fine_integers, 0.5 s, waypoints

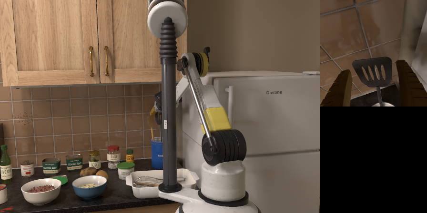R 602 643 286, 68 51 -52, 59 -81 -2, 96. Camera -989 -427 625, 82 55 -15, 56 -83 -2
60229,64329,28649,-23727,-7636,-13156,9591

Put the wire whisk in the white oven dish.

60208,64257,30809,-23226,-7378,-14108,9576
